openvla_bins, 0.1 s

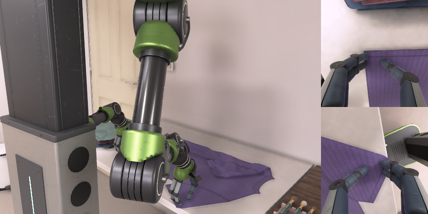R 86 338 999, -2 97 24, -81 13 -58, 30, tips 0 -25 145, 12 23 146, -12 23 146. L -187 226 1422, -1 97 24, 80 -14 59, 31, tips 0 24 146, 12 -23 146, -12 -24 147. Base. Camera 590, 1 -97 -25

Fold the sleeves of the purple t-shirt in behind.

129 128 129 128 128 128 33 128 132 126 128 124 127 128 125 127 129 128 129 128 128 128 60 128 126 127 128 128 128 128 130 127 128 128 128
